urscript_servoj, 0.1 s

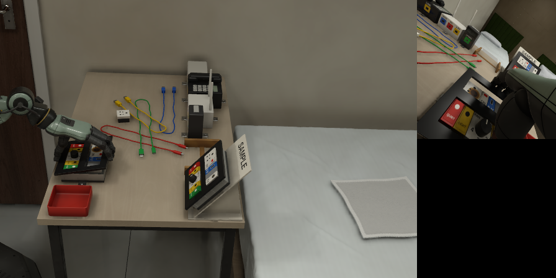R joints -50 -16 125 -15 -63 19, 375 303 45, 16 10 -98, 83 53 18, 115, tips 21 -31 137, 27 141 140, 5 140 142, -16 139 138. Torso joints 621. Base. Camera 1308 -698 1013, -38 74 -55, 87 49 6
servoj([-0.8732, -0.2754, 2.1755, -0.2547, -1.1067, 0.3244])
rq_move(0)
set_thumb([0.021, -0.031, 0.137])
set_index([0.027, 0.141, 0.140])
set_middle([0.005, 0.140, 0.142])
set_ring([-0.016, 0.139, 0.138])
set_torso([0.621])
set_base([0.000, 0.000, 0.0000])

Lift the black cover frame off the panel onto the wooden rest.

servoj([-0.8725, -0.2714, 2.2117, -0.2491, -1.1390, 0.3141])
set_thumb([0.017, -0.028, 0.138])
set_index([0.027, 0.127, 0.145])
set_middle([0.006, 0.133, 0.143])
set_ring([-0.015, 0.131, 0.141])
